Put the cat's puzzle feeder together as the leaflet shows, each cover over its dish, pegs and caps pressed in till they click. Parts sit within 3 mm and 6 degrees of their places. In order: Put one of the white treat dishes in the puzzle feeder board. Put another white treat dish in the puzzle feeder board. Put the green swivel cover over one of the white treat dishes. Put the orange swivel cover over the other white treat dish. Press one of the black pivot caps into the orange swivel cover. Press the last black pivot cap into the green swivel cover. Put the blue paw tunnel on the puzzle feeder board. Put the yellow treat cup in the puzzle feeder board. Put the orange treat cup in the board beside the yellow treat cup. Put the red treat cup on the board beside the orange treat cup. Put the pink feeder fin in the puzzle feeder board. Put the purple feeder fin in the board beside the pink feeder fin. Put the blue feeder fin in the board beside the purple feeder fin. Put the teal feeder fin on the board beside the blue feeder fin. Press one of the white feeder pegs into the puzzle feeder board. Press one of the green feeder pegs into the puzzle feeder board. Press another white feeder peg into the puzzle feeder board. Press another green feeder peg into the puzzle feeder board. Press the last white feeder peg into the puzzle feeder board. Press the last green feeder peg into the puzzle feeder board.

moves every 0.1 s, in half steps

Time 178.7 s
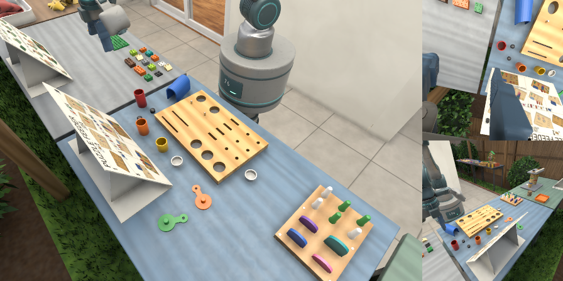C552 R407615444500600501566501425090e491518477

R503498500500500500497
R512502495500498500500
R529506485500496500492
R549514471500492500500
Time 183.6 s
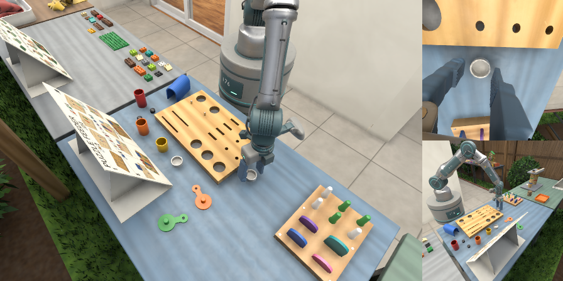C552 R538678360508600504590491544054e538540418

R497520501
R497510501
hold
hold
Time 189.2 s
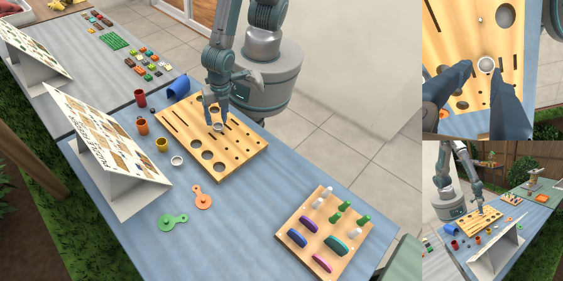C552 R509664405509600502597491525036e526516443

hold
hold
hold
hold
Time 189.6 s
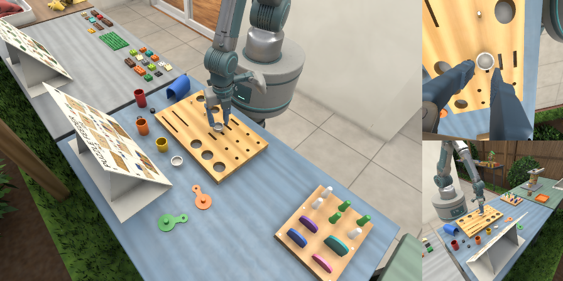C552 R510664404508600502597491524036e527516443

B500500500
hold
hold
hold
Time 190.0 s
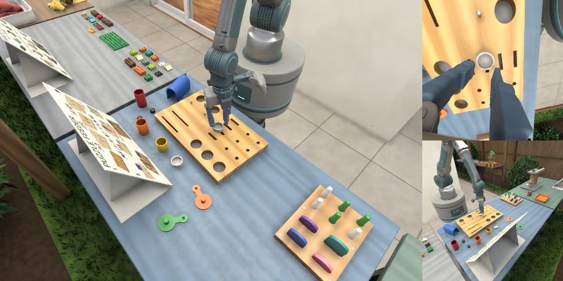C552 R510664404508600502597491524036e527516443

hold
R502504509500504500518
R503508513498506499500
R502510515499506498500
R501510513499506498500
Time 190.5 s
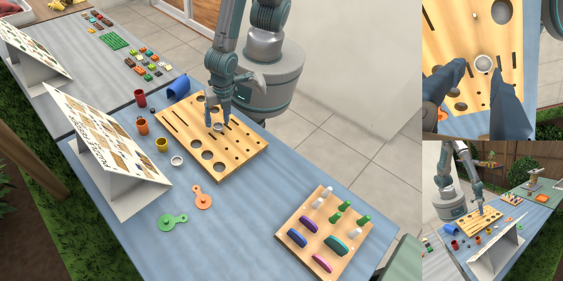C552 R510665406509600501597491521054e526516442

R502506511
R503502507500502500500
hold
R500498502
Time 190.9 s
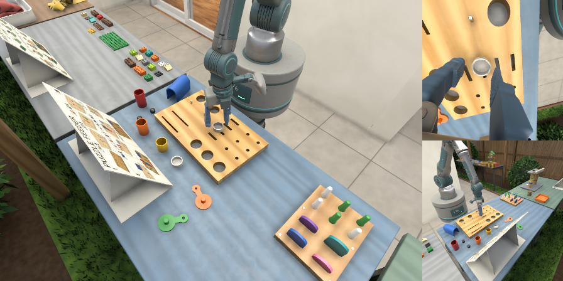C552 R510667407510600501598490519054e525517442

hold
hold
R500510502
R500520502500502500500
R500526502
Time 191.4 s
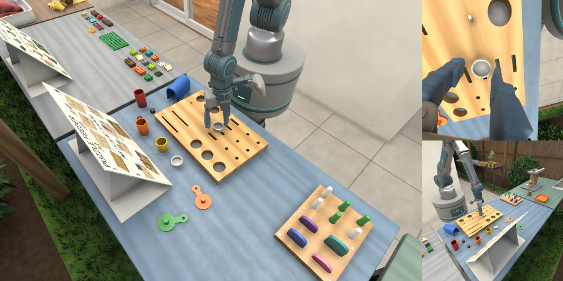C552 R510669407510600501598490519054e524518440

R500522502
R498516502
R498508502
hold
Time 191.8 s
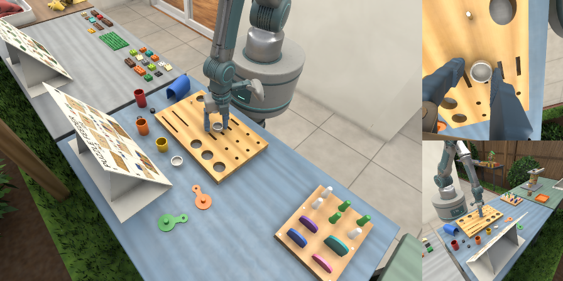C552 R509673407510600501598490518054e522521437

hold
R502498502498500500482
hold
hold
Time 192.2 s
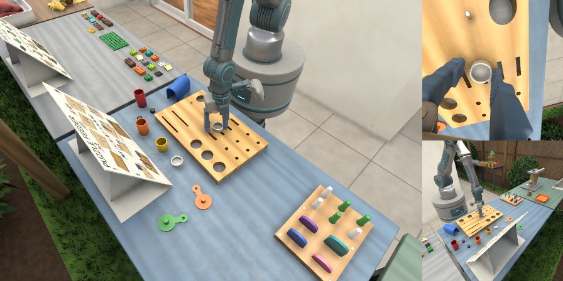C552 R510673407510599500598490518054e521521437

hold
hold
hold
R500496502500500500493
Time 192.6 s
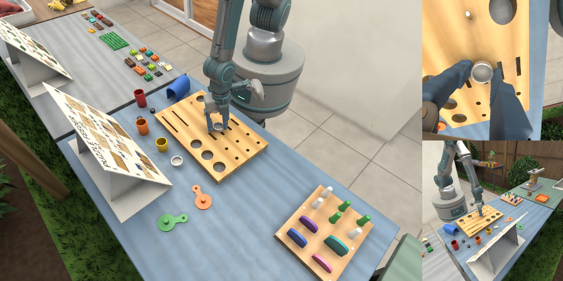C552 R510673407510599500598490518041e522521437

R500496502500500500504
hold
hold
hold
hold
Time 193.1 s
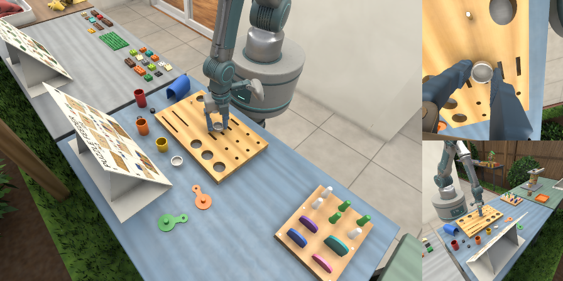C552 R510673407510599500598490518041e522521437

R499482504
R498466512
R490460533
R479462555500502500500
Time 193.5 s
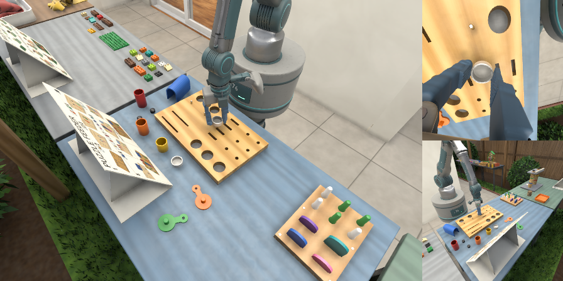C552 R508667411510599500598490519041e523517443

R468470579500504500500
R464480593502504500500
R465490593502504500500
R467496585502504500500
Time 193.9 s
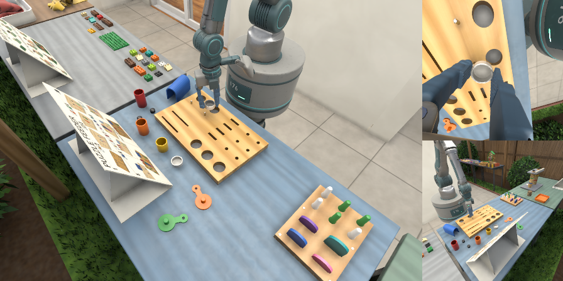C552 R501663430511599499598489516041e520512455

R471500574502504502500
R477500565
R482500554
R483500544502502500500
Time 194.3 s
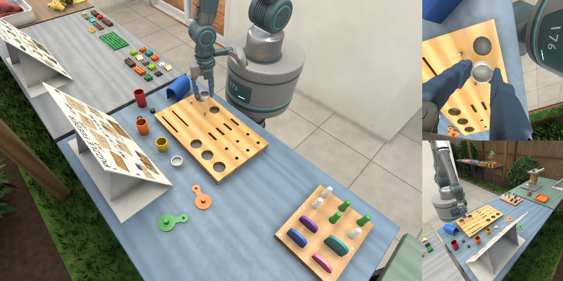C552 R496664443510599499599490514041e517511463

R487500532
R493500523502500500500
R498498512
hold
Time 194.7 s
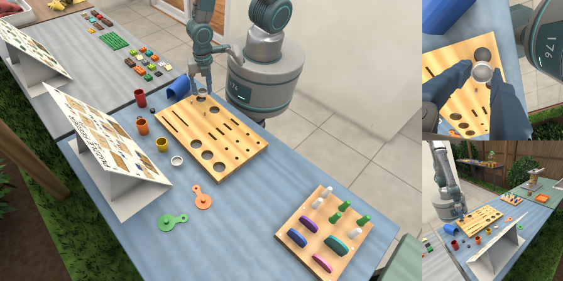C552 R494664447510599500599490513041e515511465

hold
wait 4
R502500500
hold
hold
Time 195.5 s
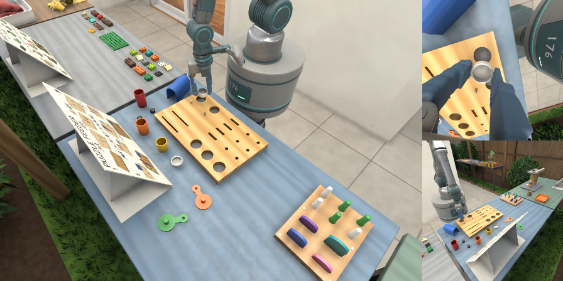C552 R494664446510599500599490513041e515511465

hold
B500503500
B499511500
B498523500
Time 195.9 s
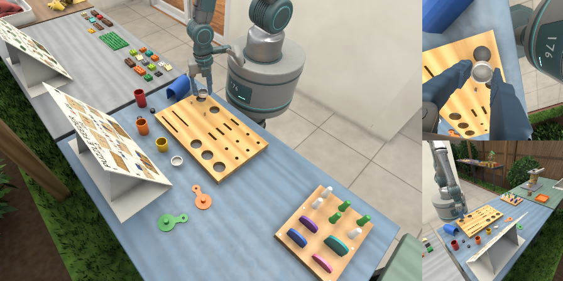C552 R495664445511599499599490514041e516511464

B497535500
B496546500
B496555500
B495561500
